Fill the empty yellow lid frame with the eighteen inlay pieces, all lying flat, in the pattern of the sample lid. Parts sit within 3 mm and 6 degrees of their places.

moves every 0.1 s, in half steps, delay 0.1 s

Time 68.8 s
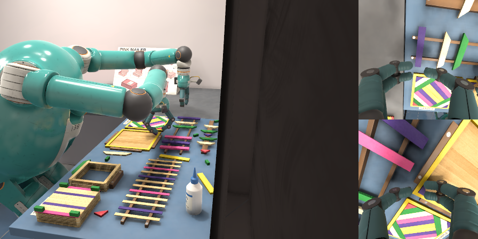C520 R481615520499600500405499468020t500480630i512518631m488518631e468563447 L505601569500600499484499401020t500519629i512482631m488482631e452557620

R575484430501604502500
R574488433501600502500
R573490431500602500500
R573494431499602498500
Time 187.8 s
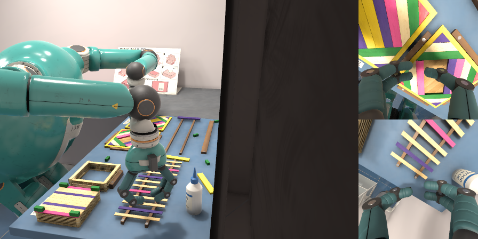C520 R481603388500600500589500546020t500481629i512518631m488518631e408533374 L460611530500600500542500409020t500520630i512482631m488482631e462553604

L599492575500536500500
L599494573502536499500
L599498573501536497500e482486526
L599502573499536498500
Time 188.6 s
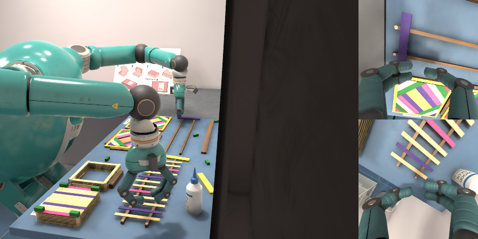C520 R481603388500600500589500546020t500481629i512518631m488518631e408533374 L503610562500600500492500400020t500519630i512482631m488482631e454549618

L535510526501514497500
L515508512500506500500
L506504504500502500500
hold
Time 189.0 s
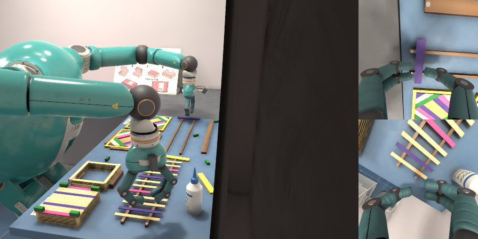C520 R481603388500600500589500546020t500481629i512518631m488518631e408533374 L512612568500600500480500402020t500519630i512482631m488482631e455550616

hold
hold
hold
L501508497
L503514497
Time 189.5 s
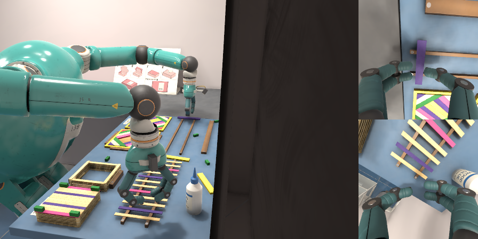C520 R481603388500600500589500546020t500481629i512518631m488518631e408533374 L512612568500600500480500402020t500519630i512482631m488482631e455550616

L502518499500502500500
L500518500
L500514500
L500508500
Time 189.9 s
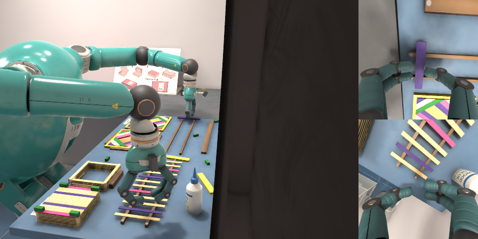C520 R481603388500600500589500546020t500481629i512518631m488518631e408533374 L512615568500600500479500402020t500519630i512482631m488482631e455552616

L500504500
hold
hold
hold
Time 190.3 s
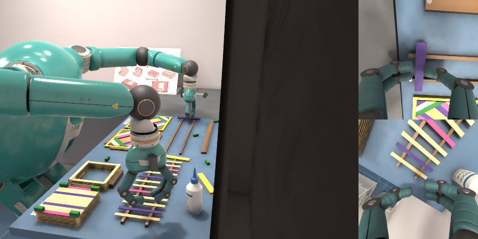C520 R481603388500600500589500546020t500481629i512518631m488518631e408533374 L512616568500600500479500402020t500519630i512482631m488482631e455552616

Lt500495500i500505500m500505500
hold
Lt500495500i500505500m500505500
Lt500497500i500505500m500505500
Lt500501499i500501499m500501499
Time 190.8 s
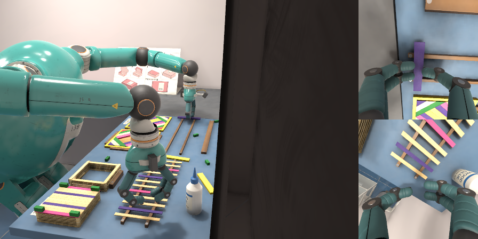C520 R481603388500600500589500546020t500481629i512518631m488518631e408533374 L512616568500600500479500402012t500515630i512486631m488486631e455552616

Lt500499497i500502498m500502498
L494494494500506500500t500498497m500502498
L484480486500518500500t500496498i500502499m500503499
L462470467500542500500
L432470442500576500500
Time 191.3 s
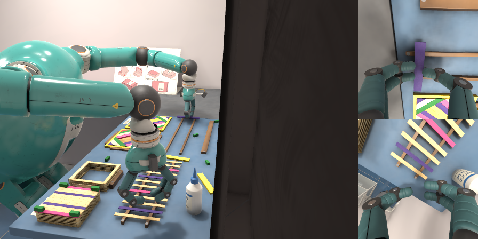C520 R481603388500600500589500546020t500481629i512518631m488518631e408533374 L511615567500600500474500404012t500516629i512487630m488487630e455552616

L411476426500598500500
L406484421500606500500e504488494
L403492420499608503500
L405498419499606503500
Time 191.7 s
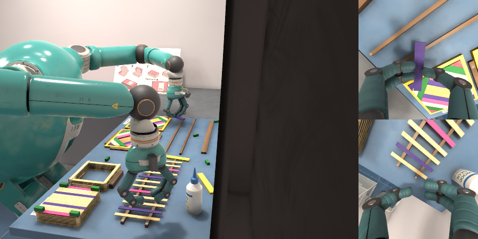C520 R481603388500600500589500546020t500481629i512518631m488518631e408533374 L494610552501600500420501440012t500516629i512487630m488487631e455549616

L405502419501606502500
L405504419501606502500
L406506421499604503500
L406510421499606503500e533510433
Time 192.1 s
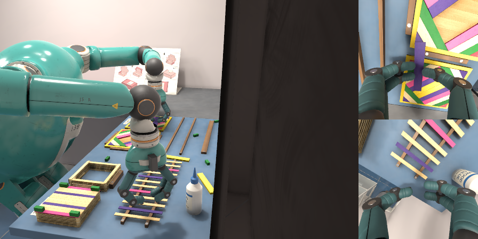C520 R481603388500600500589500546020t500481629i512518631m488518631e408533374 L473610535501600500401501515012t500516629i512487630m488487631e460551609

L414514427500596500500e531508427
L430516440500578500500
L452514462499552503500
L476512481499526503500
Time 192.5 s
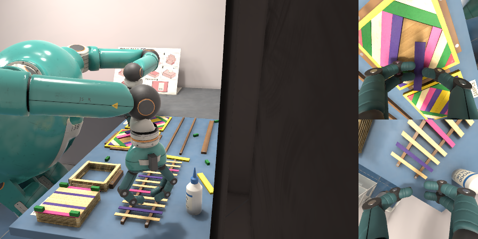C520 R481603388500600500589500546020t500481629i512518631m488518631e408533374 L455612520501600500434501575012t500516629i512487630m488487631e466553594

L491508493498510501500
hold
hold
hold
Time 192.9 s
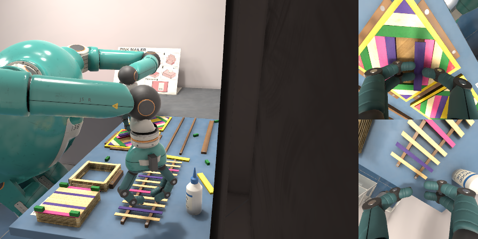C520 R481603388500600500589500546020t500481629i512518631m488518631e408533374 L452614517500600499444501583012t500516629i512487630m488487631e467555591

hold
hold
L501504497
L500508494
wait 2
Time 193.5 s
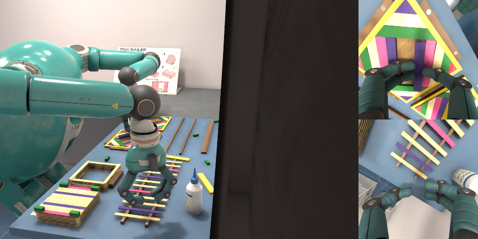C520 R481603388500600500589500546020t500481629i512518631m488518631e408533374 L452615517500600499444501583012t500516629i512487630m488487631e467555590

hold
L499502496499502503500
L495504493498504505500
L495506493498504505500
L497504497499502504500
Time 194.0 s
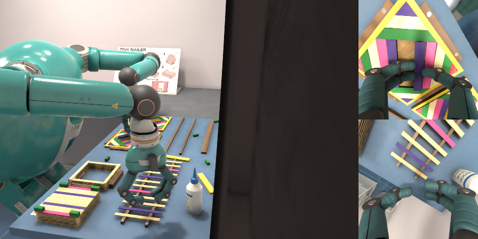C520 R481603388500600500589500546020t500481629i512518631m488518631e408533374 L451616516498600498445500584012t500516629i512487630m488487631e467556590

L497506499
L500506500
L503504501
L506502504
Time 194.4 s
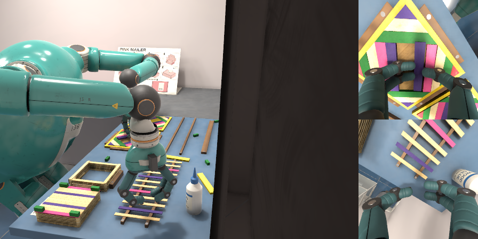C520 R481603388500600500589500546020t500481629i512518631m488518631e408533374 L451617515496600498446499584012t500516629i512487630m488487631e467557590

L503504503502500495500
L501504502505500492500
L496504501
L495504504
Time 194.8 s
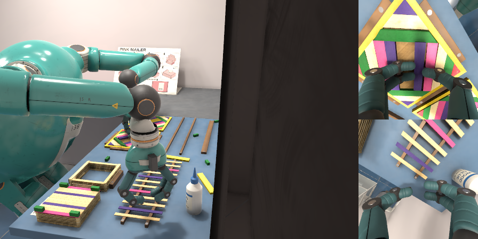C520 R481603388500600500589500546020t500481629i512518631m488518631e408533374 L451617516499600500446500584012t500516629i512487630m488487631e467557589

L495504504
Lt500497499m500504498
hold
hold
L496498501
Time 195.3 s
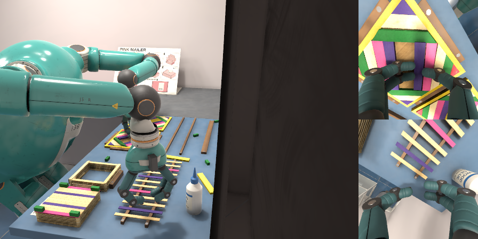C520 R481604388500600500589500546020t500481629i512518631m488518631e408533374 L451617516500600500446500584012t500515629i512486630m488487631e467557589

L496492501
L500490500
L502492499
hold
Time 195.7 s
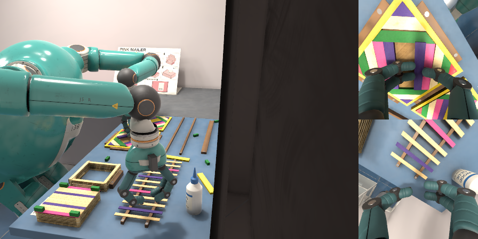C520 R481603388500600500589500546020t500481629i512518631m488518631e408533374 L451616516500600500446499584012t500516630i512487630m488487631e468556589

hold
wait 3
L499498498499500498500
L499496498
L499500498
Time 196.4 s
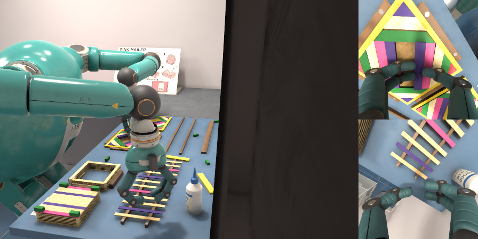C520 R481603388500600500589500546020t500481629i512518631m488518631e408533374 L451615516500600500446500584012t500516630i512487630m488487631e468555589

L500508500
L503508501
L505504502
L505502502501498497500
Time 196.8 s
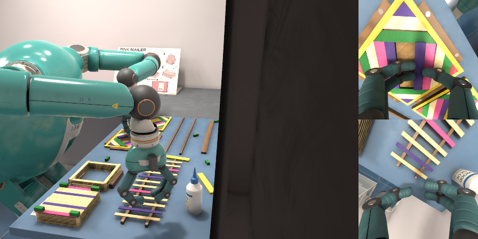C520 R481603388500600500589500546020t500481629i512518631m488518631e408533374 L451616516501600500446500584012t500516630i512487630m488487631e468556589

L501504502504498492500i500501500
L497504503504500494500
L495502504
hold
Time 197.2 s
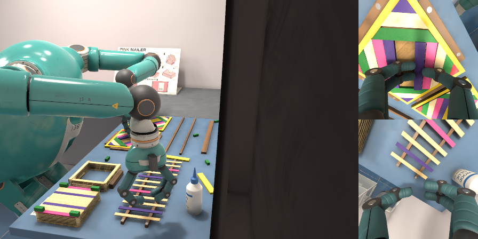C520 R481603388500600500589500546020t500481629i512518631m488518631e408533374 L451617517504600502445500584012t500516630i512487630m488487631e468556588

hold
hold
L497500499
L495500498
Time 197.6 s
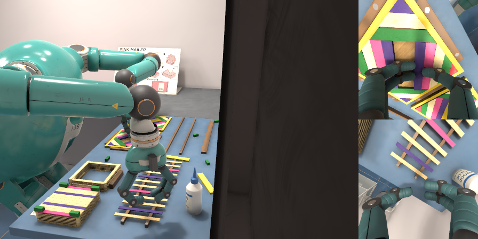C520 R481603388500600500589500546020t500481629i512518631m488518631e408533374 L451617517504600502446500584012t500516630i512487630m488487631e468556588

hold
L498500501
hold
hold
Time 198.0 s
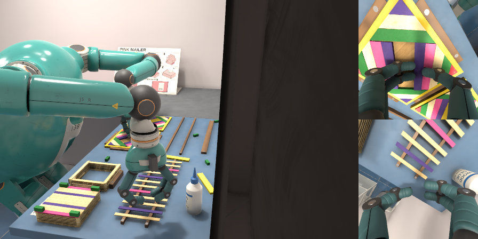C520 R481603388500600500589500546020t500481629i512518631m488518631e408533374 L450617517504600502446500584012t500516630i512487631m488487631e468556587

hold
R500490511498486501500 Lt500498499i500501500m500502499
R499482528498468501500 Lt500499500i500501500m500501500
R504484552500440500500 Lt500502500i500498500m500498500
R508490569499416498500 L501496502t500503500i500497500m500497500
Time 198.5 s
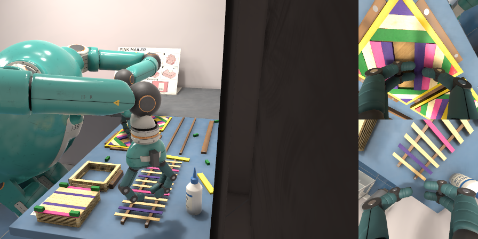C520 R480602390500600500583501556020t500481629i512518631m488518631e408533374 L450617517504600502446500584012t500516630i512487631m488487631e468556588

R511500577499404498500 L507484508500496500500t500504500i500496500m500496500
R517506577498402501500e544528510 L520472520500492500500m500496500
R523510575498400501500e552532513 L544462546498482501500i500498500
R528510571500402500500e555532516 L566456570498472501500
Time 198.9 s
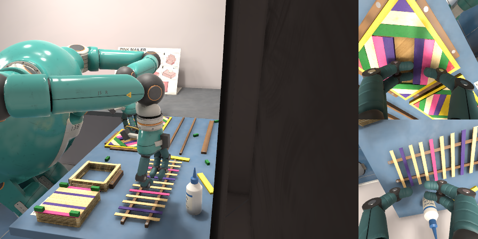C520 R483601406500600500530500595020t500481629i512518631m488518631e415538375 L452614519504600502443500582019t500519630i512483631m488483631e467554590

R531512568500402500500e557532522 L577458583499468503500
R536516564498402501500 L578468587499466503500
R543518559499400498500 L580474586498466501500
R546520558500400500500 L581478588498466501500
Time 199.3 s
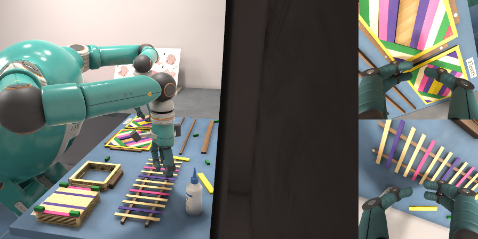C520 R490604421500600500459500591020t500481629i512518631m488518631e427545380 L467605535502600501426500568020t500520630i512482631m488482631e460547609

R551518554500402500500 L581480588498466501500
R557520552499402498500 L579486589498466501500
R562522548499400498500 L567492574500472500500
R564522543497404499500e555518552 L549498554500478500500
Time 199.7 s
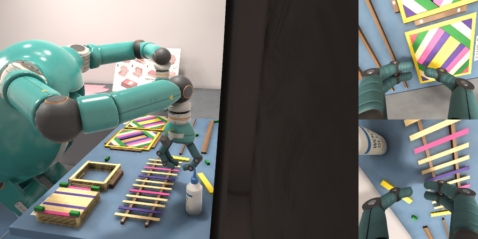C520 R501608432500600501408500540020t500481629i512518631m488518631e440553389 L484601554500600500412501547020t500520630i512482631m488482631e451544621

R557522535499418498500e547512547 L531502532500486500500
R546520526499436498500 L514504516e497494503
R528514513499462498500 L504502505
R513510506499482498500
